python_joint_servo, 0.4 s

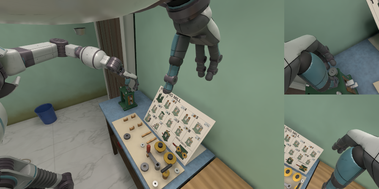R joints 13 120 20 118 -79 60 -140, 578 -380 566, 0 0 -100, 100 0 0, 119, tips 21 -14 152, 30 130 154, 6 130 155. L joints 101 54 -99 110 48 -63 70, 726 218 187, 0 -1 -100, -100 -3 0, 31, tips 21 -32 153, 33 -83 154, 9 -84 154. Torso joints 530. Camera 311 -566 721, 46 70 -56, 83 -55 -1
right.servo_j([0.227, 2.089, 0.347, 2.055, -1.378, 1.044, -2.447])
right.gripper.move(0.119)
right.move_thumb(0.021, -0.014, 0.152)
right.move_index(0.030, 0.130, 0.154)
right.move_middle(0.006, 0.130, 0.155)
left.servo_j([1.762, 0.945, -1.723, 1.919, 0.846, -1.096, 1.229])
left.gripper.move(0.031)
left.move_thumb(0.021, -0.032, 0.153)
left.move_index(0.033, -0.083, 0.154)
left.move_middle(0.009, -0.084, 0.154)
torso.move(0.530)

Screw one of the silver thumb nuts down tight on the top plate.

left.servo_j([1.723, 0.734, -1.665, 1.817, 0.866, -1.731, 2.042])
